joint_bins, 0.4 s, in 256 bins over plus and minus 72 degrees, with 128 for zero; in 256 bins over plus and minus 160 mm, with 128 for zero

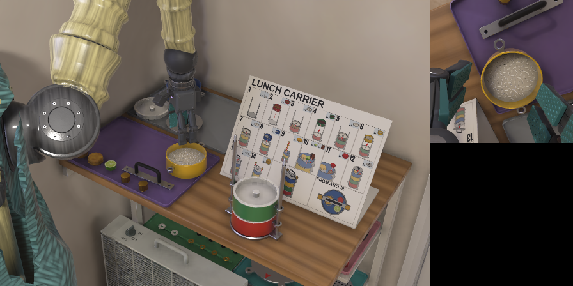R joints 142 23 -27 125 -2 -10 51, 494 -517 1017, 1 -1 -100, 99 11 1, 79. Torso joints 815. Base. Camera -882 -269 1985, 79 -20 -59, -23 -97 2

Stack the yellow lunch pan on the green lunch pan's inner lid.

126 128 129 128 128 129 127 179 128 128 128 128
